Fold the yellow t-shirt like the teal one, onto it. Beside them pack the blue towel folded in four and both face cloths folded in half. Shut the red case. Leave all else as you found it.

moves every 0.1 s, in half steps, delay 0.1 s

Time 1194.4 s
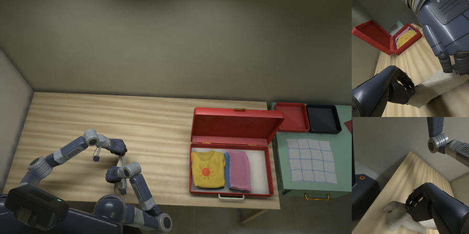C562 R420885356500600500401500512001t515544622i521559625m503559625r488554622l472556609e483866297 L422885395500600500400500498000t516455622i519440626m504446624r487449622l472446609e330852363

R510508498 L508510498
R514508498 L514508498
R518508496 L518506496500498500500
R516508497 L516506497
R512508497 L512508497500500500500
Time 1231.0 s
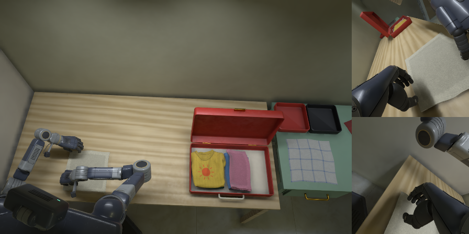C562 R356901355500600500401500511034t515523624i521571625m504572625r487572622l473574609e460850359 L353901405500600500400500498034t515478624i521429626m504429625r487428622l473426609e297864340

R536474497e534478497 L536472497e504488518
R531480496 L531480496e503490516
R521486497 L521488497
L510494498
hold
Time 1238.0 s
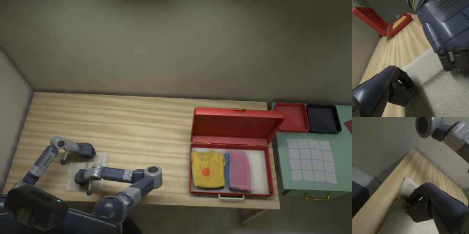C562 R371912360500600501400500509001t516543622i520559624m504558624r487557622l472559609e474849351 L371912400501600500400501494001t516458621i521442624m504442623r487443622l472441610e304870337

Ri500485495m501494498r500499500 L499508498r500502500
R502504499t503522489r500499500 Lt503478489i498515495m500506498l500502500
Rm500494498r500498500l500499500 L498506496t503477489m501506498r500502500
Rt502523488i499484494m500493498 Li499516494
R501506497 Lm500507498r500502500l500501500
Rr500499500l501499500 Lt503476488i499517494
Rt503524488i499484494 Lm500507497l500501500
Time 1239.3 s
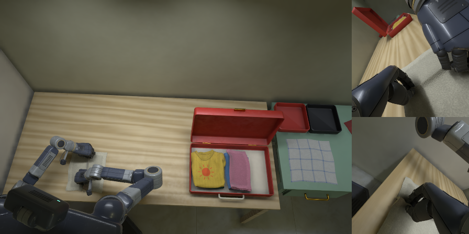C562 R371912360500600501400500509000t517543622i522558625m504557624r487553622l473555609e474849351 L371912400501600500400501495000t515458622i519442625m504444624r487448622l472446610e304870337

R500478496r500499500 L500478500i501518493r500501500
R500468496t502525487 L500466500501498502500
R498462496 L499462498
R498462496497500499500 L499462498m501507497
R498462496 L500460500
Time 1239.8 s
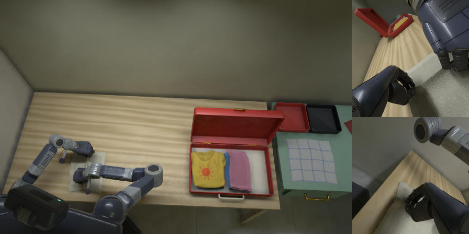C562 R371905360500600500400500509000t517543622i523558625m504556624r487553622l472554609e474847353 L371905400500600500400500494000t516458622i521442625m504444624r487448622l472446610e303869338

R499460498 L502460499
R501458497 L504458498498502501500
R501456497 L501456497
R501454497e500474515 L502454499
R501452497e500472515 L504452498
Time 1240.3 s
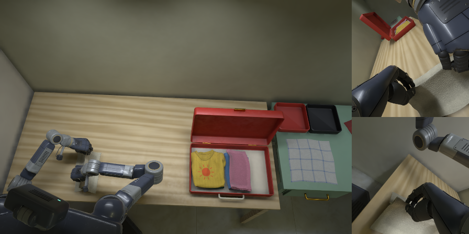C562 R371893360501600500400501509000t517543622i523558625m504556624r487553622l472554609e475843355 L371893400499600500400499494000t516458622i521442625m504445624r487448622l472446610e302866343

R501450497500502500500e500474513 L505450497
R501450497 L505448497500502500500
R503452497 L505450497
R507454497 L510452498e497474526
R512454497500502500500 L516454497
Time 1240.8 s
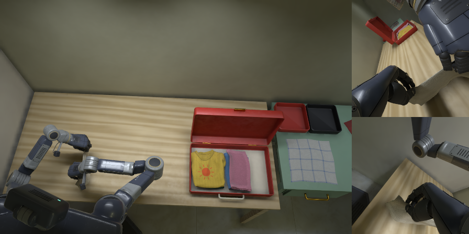C562 R372880360500600500400500510000t517543622i523558625m504556624r487552622l472554609e475836359 L373880400499600499400499495000t516458622i521442625m504445624r487448622l472446610e302861348

R521454497 L524456495500502500500
R533456496500502500500 L538456496m500507497
R543458493500502500500t502525487 L548458493500502500500
R551464492 L554464493
R554470493499502498500e549482462 L557470494
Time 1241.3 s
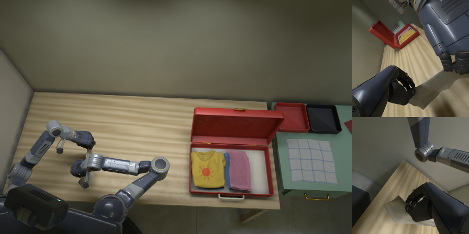C562 R380868359500600500401500512000t517543622i523558625m504556624r487552622l472554609e481830356 L382868399499600499400499497000t516458622i521442625m504445624r487448622l472446610e305854356

R557478494m500493497e550484455 L559480495
R557486494500502500500e545494446 L559488495502502499500
R558492493 L561492494
R562492491 L565492492
R566492491 L567492493
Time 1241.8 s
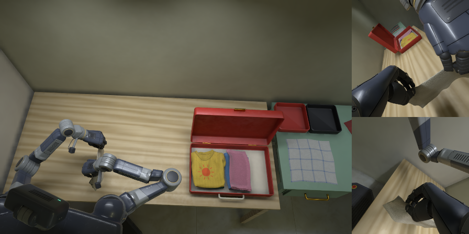C562 R396863358500600500401500513000t517543622i523558625m504556624r487552622l472554609e495828342 L399864398499600499400499498000t516458622i521442625m504445624r487448622l472446610e315849363

R569492492 L570492494
R574494492e533502414 L574494492e550476518
R576494493e529500410 L575496491
R574496492 L574496492
R565498494 L567498493
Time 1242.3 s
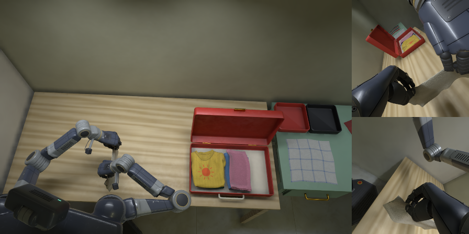C562 R417862356500600500401500513000t517543622i523558625m504555624r487552622l472554609e505829318 L419863396499600499400499498000t516458622i521442625m504445624r487448622l472446610e329843368

R553498495 L551498496
R538498496 L536498497
R518498496 L517498499
hold
hold
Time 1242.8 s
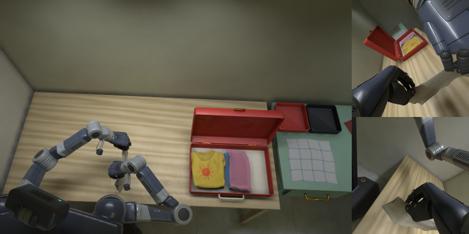C562 R428861356500600500401500513000t517543622i523558625m504555624r487552622l472554609e506832304 L430863396499600500400499498000t516458622i521443625m504445624r487448622l472446610e339839369

hold
hold
hold
hold
hold
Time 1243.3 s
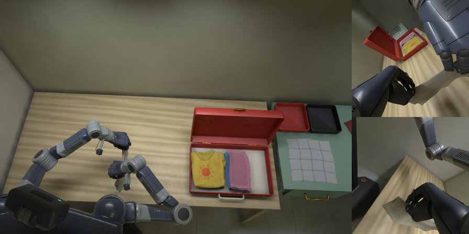C562 R428861356500600499401500513000t517543622i523558625m504555624r487552622l472554609e506831304 L430863396499600500400499498000t516458622i521443625m504445624r487448622l472446610e339840369

hold
hold
hold
hold
hold
